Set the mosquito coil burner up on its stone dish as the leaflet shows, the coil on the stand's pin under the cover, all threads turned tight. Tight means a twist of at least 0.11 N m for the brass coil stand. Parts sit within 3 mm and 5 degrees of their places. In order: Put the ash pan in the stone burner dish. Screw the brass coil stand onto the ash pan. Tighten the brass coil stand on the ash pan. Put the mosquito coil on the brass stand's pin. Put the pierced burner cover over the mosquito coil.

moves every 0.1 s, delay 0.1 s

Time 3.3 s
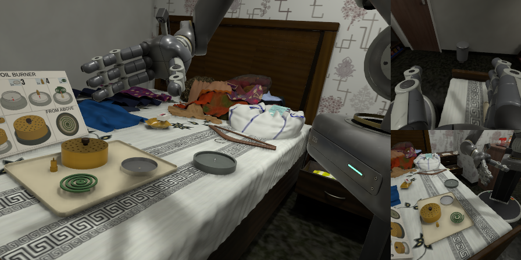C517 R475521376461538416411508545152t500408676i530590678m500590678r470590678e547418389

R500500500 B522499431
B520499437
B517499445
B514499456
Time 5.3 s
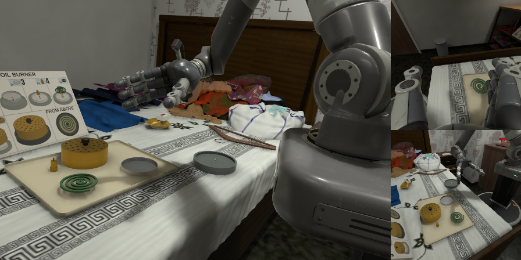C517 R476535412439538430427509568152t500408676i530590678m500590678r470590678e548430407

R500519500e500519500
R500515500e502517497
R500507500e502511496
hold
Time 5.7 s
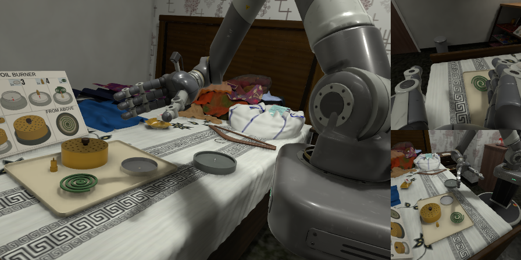C517 R476542412439538430427509568152t500408676i530590678m500590678r470590678e548439406

R500500500
hold
hold
R497498507503507499500t500502500i500498500m500498500r500498500
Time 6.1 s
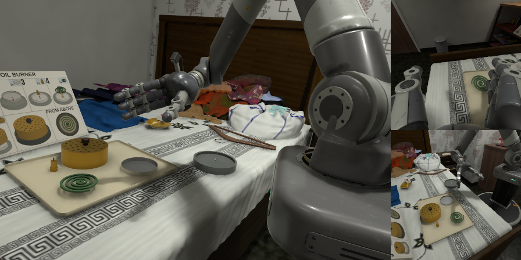C517 R476542412439538430427509568152t500408676i530590678m500590678r470590678e548439406

R494498515507514497500t500511500i500489500m500489500r500489500
R491508524511522494500t500512500i500488500m500488500r500488500
R488522532514529491500t500505502i500499501m500499501r500499501
R487529536514532488500t500500499i500499499m500499499r500499499
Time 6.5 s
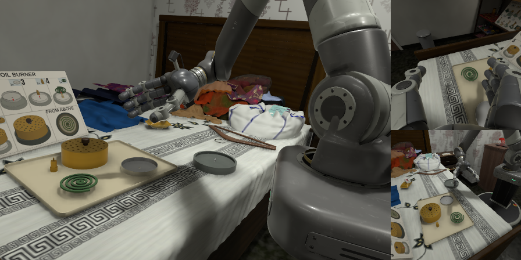C517 R473545421427549452447504585138t500418677i530579679m500579679r470579679e550435399

R488532537513532486500t500500499i500498499m500498499r500498499
R489534537510531485500i500498499m500498499r500498499
R490536537508531484500t500502500
R490537538506531483500t500510502i500494501m500494501r500494501
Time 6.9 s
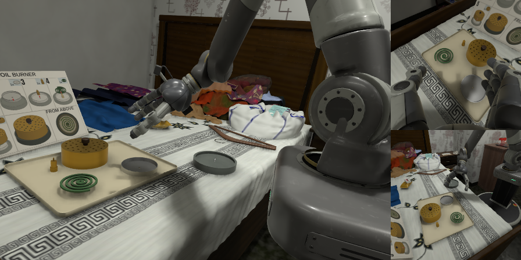C517 R468560439428569495491497600138t500418676i530579678m500579678r470579678e546432391

R490538537504529482500t500501500i500499500m500499500r500499500
R491534533502525485500t500505501i500496501m500496501r500496501
R493529526501520488500t500497499i500502500m500502500r500502500
R495526522500516490500e466518497
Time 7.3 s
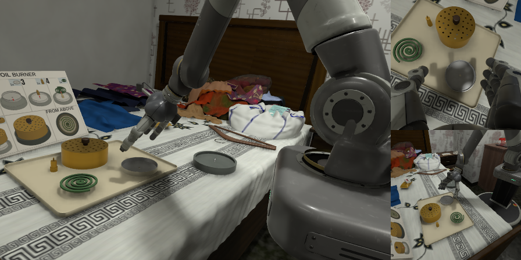C517 R465576455450584521529494596130t500423677i530576679m500576679r470576679e534437391

R496522515500511494500i500502499m500502499r500502499e470517496
R497519507501506497500t500499499e482513501
R499513503e492508504
R499508501e496504504
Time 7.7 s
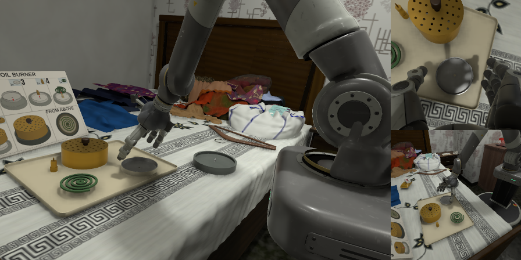C517 R465585460460588526541492591134t500420676i530578678m500578678r470578678e522444392

R500504500e498502502
Re499501501
hold
hold
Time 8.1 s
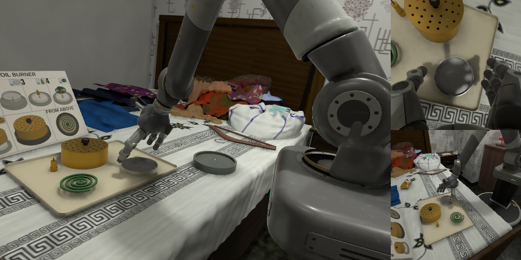C517 R465587460460588527541491591135t500420676i530578678m500578678r470578678e521445393

hold
R500507500
R500515501500500499500
R500521502
R500522501
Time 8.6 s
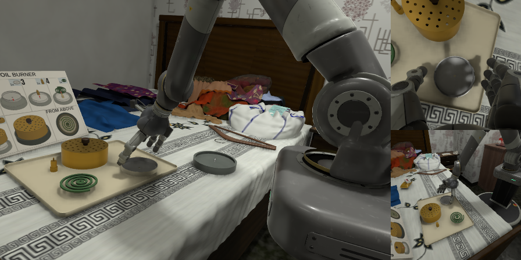C517 R465590461461588527541491591135t500420676i530578678m500578678r470578678e520447395

R501517500
R501510500
R501505500
R500503500
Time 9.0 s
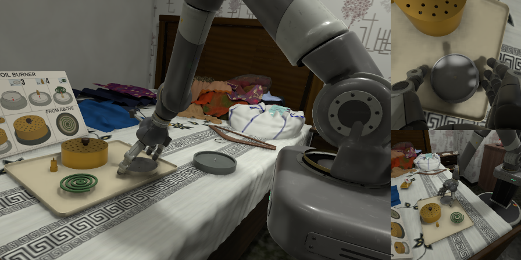C517 R465598461461588527541491591135t500420676i530578678m500578678r470578678e515452396

hold
hold
R500500500500500500500t500509500i500491500m500491500r500491500
Rt500512500i500487500m500487500r500487500
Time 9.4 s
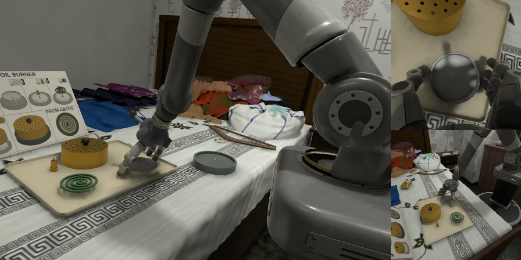C517 R465598461460588527541491591134t500420676i530578678m500578678r470578678e514453396

Rt500511500i500488500m500488500r500488500
Rt500507500i500494500m500494500r500500501
Rt500494500i500499500m500499500r500498500
Rt500497501i500499501m500499501r500495501
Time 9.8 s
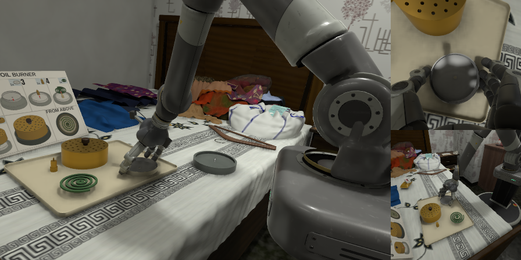C517 R465598461460588527541491591112t500429676i530565678m500565678r470571678e514453396

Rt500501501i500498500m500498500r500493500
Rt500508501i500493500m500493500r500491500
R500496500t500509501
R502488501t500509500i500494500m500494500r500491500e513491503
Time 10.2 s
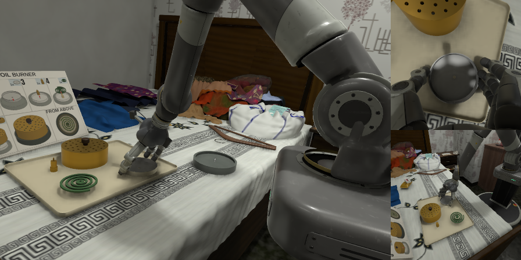C517 R465598461461588527541491591110t500427677i530561678m500561678r470567678e514453396

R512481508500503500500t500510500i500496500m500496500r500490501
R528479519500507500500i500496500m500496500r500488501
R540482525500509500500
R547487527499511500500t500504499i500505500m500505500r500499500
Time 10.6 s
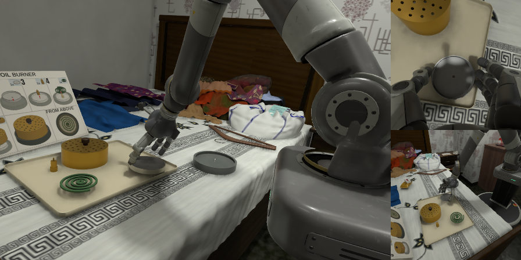C517 R474590466463588530547490588098t500434676i530556678m500556678r470560678e522447397

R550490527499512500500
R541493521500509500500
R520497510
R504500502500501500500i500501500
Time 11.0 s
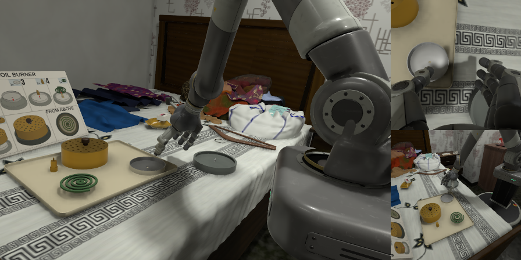C517 R493586475467588534559491580101t500437675i530561678m500561678r470561678e530443399

hold
Rt500499500i500501500m500501500r500501500
R495495497500504500500t500490500i500510500m500510500r500509500
R489489494500510500500t500486501i500516500m500516500r500516500
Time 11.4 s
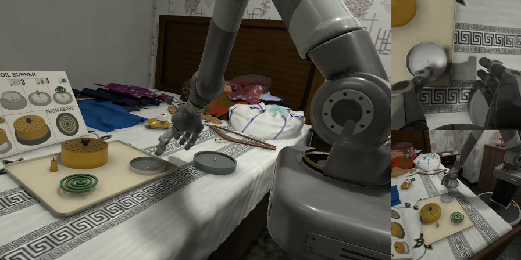C517 R493586475467588535561491579102t500436675i530562678m500562678r470562678e530443399

R487490493500513500500i500514500m500514500r500514500
R488496494500512500500t500490500
R489499495500510499500t500493500i500503500m500503500r500503500e490501489
R489500494500510499500t500496500e482503483
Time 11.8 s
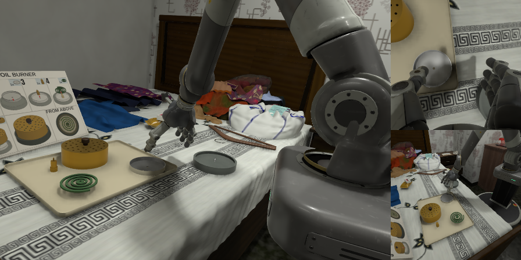C517 R488583473474588540574492567132t500422676i530577678m500577678r470577678e529441394

R488501494500511500500t500499500e473507476
R488501494500511500500e467510469
R489500494501511500500e465514465
R488500494501512500500e463518461
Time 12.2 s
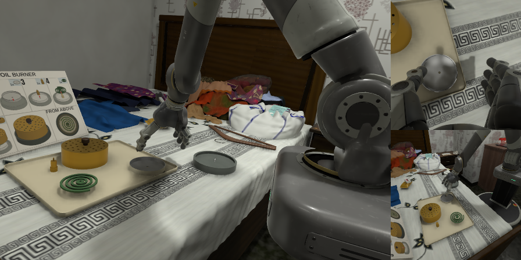C517 R483583471480588543583492555135t500420676i530578678m500578678r470578678e517444384

R487503493500513499500e461525457
R485504492500514499500e461531456
R485504492501515500500e465533456
R486504493501514500500e470534461
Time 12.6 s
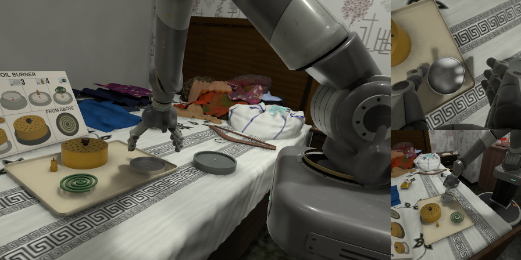C517 R477584468490588546593492536135t500420676i530578678m500578678r470578678e500454367

R490508495501510499500e479528475
R494511497501506499500e487519489
R498510499500503500500e493510498
R500507499e498504502
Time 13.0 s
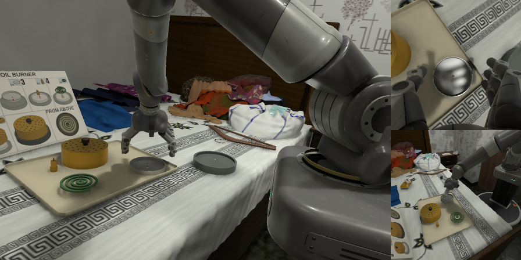C517 R473588466497588548597491523135t500420676i530578678m500578678r470578678e490466356

R501504500e500501502
hold
R500500500
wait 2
R499506500
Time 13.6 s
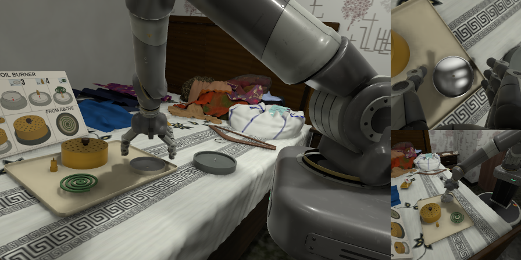C517 R473589466497588547597491523135t500420676i530578678m500578678r470578678e489467357

R499512500
R499517499
R499517499
R499513500
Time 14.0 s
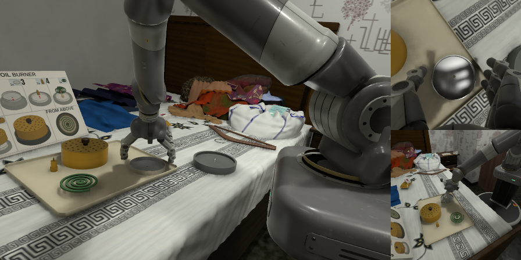C517 R473594466497588547597491523135t500420676i530578678m500578678r470578678e488469359

R500508501
R500504500
R500502499
hold
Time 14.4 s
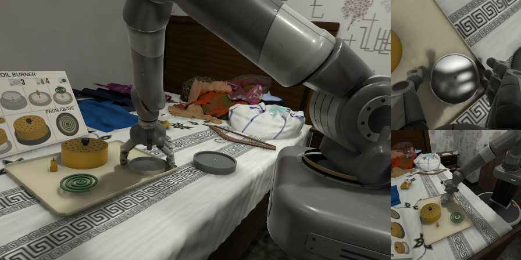C517 R472598466497588547597491523135t500420676i530578678m500578678r470578678e487471361

hold
hold
Rt500509500i500492500m500492500r500492500
Rt500512500i500489500m500489500r500488500
Rt500511500i500489500m500489500r500488500
